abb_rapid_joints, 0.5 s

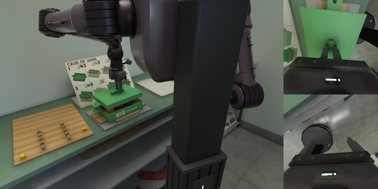R joints -32 -3 6 117 -8 -85 1, 285 -245 804, 0 0 -100, 0 -100 0, 110. L joints 87 36 -107 104 -72 -7 -93, 433 138 938, 0 0 -100, -94 -34 0, 15. Torso joints 829. Base. Camera -485 300 1349, 86 -28 -43, -32 -95 -4
T_ROB_R: MoveAbsJ [-32.0,-3.1,6.3,117.1,-7.6,-84.9,0.6], vmax, fine, tool0;
T_ROB_R: g_MoveTo 110.0;
T_ROB_L: MoveAbsJ [87.1,36.4,-107.1,104.1,-72.0,-7.1,-92.9], vmax, fine, tool0;
T_ROB_L: g_MoveTo 15.5;
Set_torso [829.3];
Set_base [0.0,0.0,0.0];

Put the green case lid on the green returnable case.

T_ROB_L: MoveAbsJ [85.9,36.0,-107.7,102.8,-70.9,-7.9,-93.9], vmax, fine, tool0;
T_ROB_L: g_MoveTo 0.0;
